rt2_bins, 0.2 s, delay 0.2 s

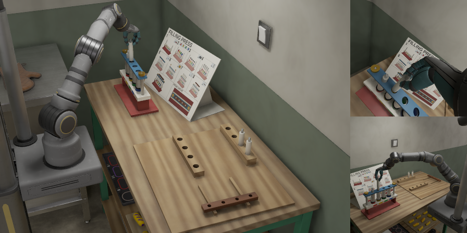R 458 469 279, -5 26 -97, 98 18 0, 13, tips 13 26 105, 18 52 106, 4 51 105. Base. Camera -33 -1346 1085, 30 79 -54, 93 -36 0

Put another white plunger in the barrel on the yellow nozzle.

0 128 128 127 128 128 128 255 128 128 128 128 128 128 128 128 128 128 128 128
